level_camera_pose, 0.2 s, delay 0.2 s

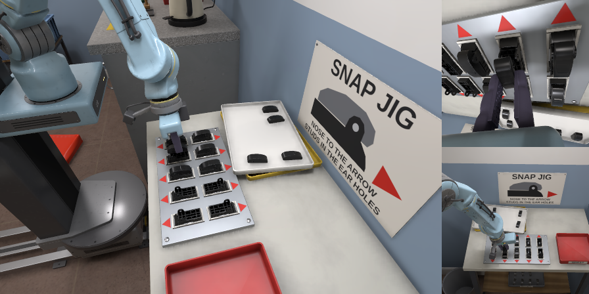R -113 389 440, 14 97 -19, -22 22 95, 16. Camera 442, -1 68 74, 100 2 0
R472597360514597481478522595016

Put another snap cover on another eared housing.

R471598360514597481477522595000
